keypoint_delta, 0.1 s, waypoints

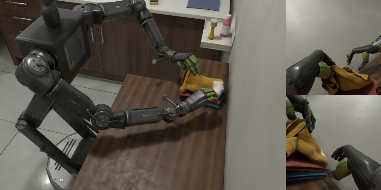R 314 855 860, 75 54 39, 48 -84 25, 44, tips 15 17 124, 21 76 125, 4 76 126, -13 77 122, -28 79 109. L 259 805 995, 62 48 -62, -34 88 33, 0, tips 12 -39 125, 20 -51 126, 4 -53 127, -12 -47 122, -28 -49 109. Base. Camera 933, 0 70 72, 100 -1 0

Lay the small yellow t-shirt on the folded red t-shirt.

R500501499502496502497503500t500500500i500499500m500501500r500501500l500500500 L500500500500501501500501501t505475490i500514495m501508496r500500500l500500500 B500500500
